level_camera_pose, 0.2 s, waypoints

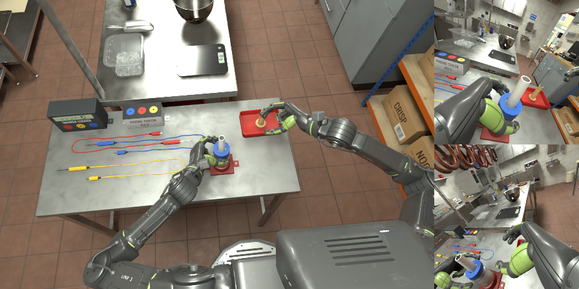R 146 762 448, -82 56 -7, -9 -1 100, 47, tips 15 16 124, 24 77 125, 6 77 125, -10 40 66, -21 39 60. L -1 854 394, 73 58 36, 44 0 -90, 68, tips 15 -6 124, 24 -88 126, 6 -88 125, -10 -40 66, -21 -39 59. Base. Camera 995, -1 90 44, 100 1 0
R536690362418556493491499600047t500500500i500500500m500500500r500500500l500500500 L500713349573558536544500410068t500500500i500500500m500500500r500500500l500500500 B500500500

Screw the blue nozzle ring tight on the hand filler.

R537690362418556493491499600047i500501500 L500713349557559557571500429068
